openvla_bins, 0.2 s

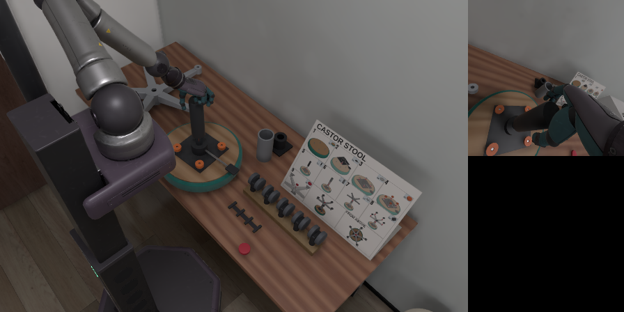R -135 -183 1436, -1 65 76, 95 -23 21, 71, tips 15 4 124, 24 90 125, 6 90 125, -10 41 65, -21 40 59. Base. Camera 1307, 1 -64 -77

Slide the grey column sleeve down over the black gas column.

128 125 123 128 128 128 232 128 121 128 128 135 128 128 135 128 128 128 128 128 128 128 128 128 128
